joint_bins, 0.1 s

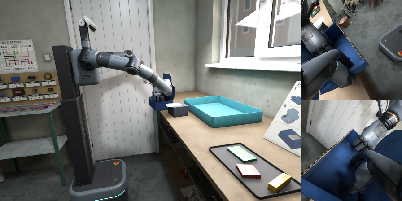R joints 74 34 -107 56 -25 40 84, 605 -18 818, 9 1 -100, -3 100 1, 83, tips 16 -3 123, 28 97 124, 6 96 124, -13 40 67. L joints 91 41 -127 70 -34 39 105, 562 118 829, -3 34 -94, -4 94 34, 5, tips 15 -32 121, 24 -53 121, 6 -54 120, -14 -43 57. Torso joints 676. Base. Camera 275 -1329 1192, 16 96 -23, 98 -18 -6

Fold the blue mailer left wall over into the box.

128 128 128 128 128 128 128 181 128 128 128 128 128 128 128 128 128 128 128 128 128 128 128 128 128 128 128 0 126 137 134 129 125 129 128 127 129 128 128 128 128 128 128 128
